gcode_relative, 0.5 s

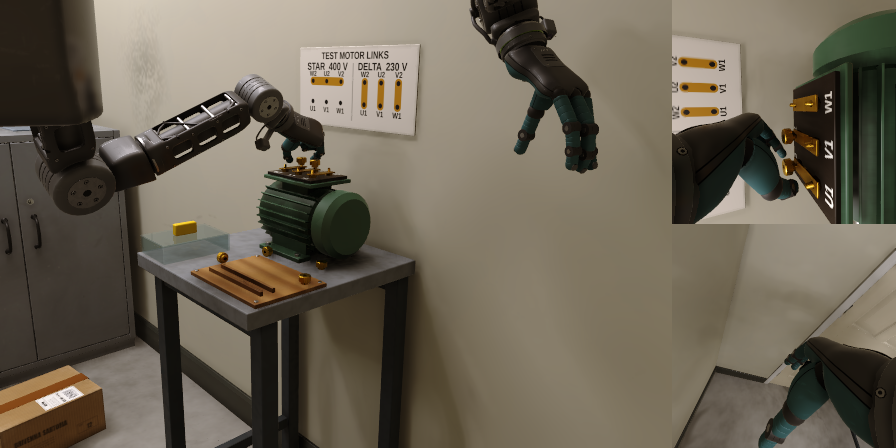R 629 -67 277, 3 3 -100, -7 -100 -3, 96, tips 15 -12 123, 21 106 124, 4 106 125, -13 107 122. L 548 548 189, 21 73 -64, -96 26 -2, 23, tips 15 -20 124, 15 -73 126, 7 -44 73, -10 -40 66. Base. Camera 31 -580 370, 46 85 -26, 88 -47 2

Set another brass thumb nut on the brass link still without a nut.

T2 G91 G1 X-20.4 Y-59.2 Z24.4 A0.0 B-0.1 C-1.5 S22.7
T2 M100 (middle) -1.0 0.1 0.7
